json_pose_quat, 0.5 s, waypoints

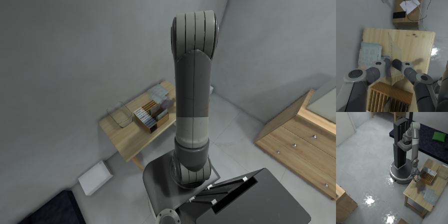R 603 -310 268, 48 -22 -85, -85 -36 -39, 0, tips 0 -13 177, 30 118 163, 0 10 180, -30 116 164. Base. Head -28 55. Camera 4 122 932, 51 -27 -82, -47 -88 0
{"arm": {"position": [0.603, -0.310, 0.268], "rotation": [0.053, -0.780, 0.563, -0.269], "gripper": 0.000, "thumb": [0.000, -0.013, 0.177], "index": [0.030, 0.118, 0.163], "middle": [0.000, 0.010, 0.180], "ring": [-0.030, 0.116, 0.164]}, "base": [0.000, 0.000, 0.000], "head": [-0.488, 0.959]}

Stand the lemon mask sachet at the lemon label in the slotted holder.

{"arm": {"position": [0.717, -0.202, 0.335], "rotation": [-0.221, -0.732, 0.530, -0.368], "thumb": [0.000, -0.009, 0.175], "index": [0.030, 0.120, 0.162], "middle": [0.000, 0.002, 0.177], "ring": [-0.030, 0.121, 0.160]}, "head": [-0.486, 0.960]}
